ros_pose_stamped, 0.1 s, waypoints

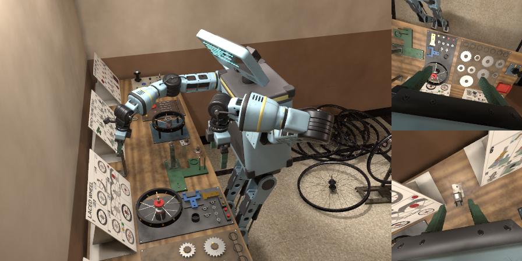R 649 -99 183, 22 -6 -97, -25 -97 1, 52. L 284 373 431, 0 0 -100, 0 100 0, 110. Base. Camera 572 1213 1166, -19 -79 -58, -97 24 -1
right_pose: {position: {x: 0.6493, y: -0.0995, z: 0.1826}, orientation: {x: 0.986, y: -0.123, z: 0.115, w: 0.017}}
right_gripper: {position: 0.0519}
left_pose: {position: {x: 0.2842, y: 0.3734, z: 0.4313}, orientation: {x: -0.001, y: 1.000, z: 0.000, w: 0.000}}
left_gripper: {position: 0.1100}
base: {forward: 0.0000, left: 0.0000, turn_left: 0.000}

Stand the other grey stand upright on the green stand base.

right_pose: {position: {x: 0.6486, y: -0.1001, z: 0.1716}, orientation: {x: 0.986, y: -0.121, z: 0.115, w: 0.018}}
left_pose: {position: {x: 0.2840, y: 0.3734, z: 0.4317}, orientation: {x: -0.001, y: 1.000, z: -0.001, w: 0.001}}
base: {forward: 0.0002, left: 0.0004, turn_left: 0.000}
